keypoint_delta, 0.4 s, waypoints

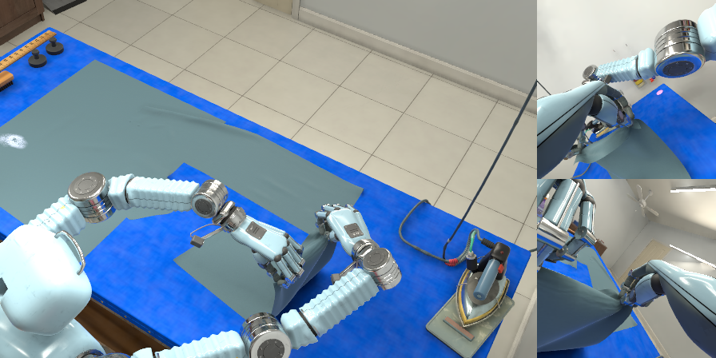R 212 1248 998, -12 94 31, -34 -33 88, 0, tips 17 84 124, 24 94 126, 6 97 127, -11 94 123, -28 97 106. L 92 1244 856, 18 98 -9, -86 21 46, 0, tips 16 -83 125, 24 -97 126, 6 -98 126, -11 -96 122, -28 -99 106. Camera 1478, 4 73 68, 100 -5 0

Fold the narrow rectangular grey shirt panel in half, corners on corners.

R500500500501501496498498504t501503499i499499499m500499499r500500500l500500500 L499499499496502502503500498t501495498i499503499m500501500r500500500l500499500
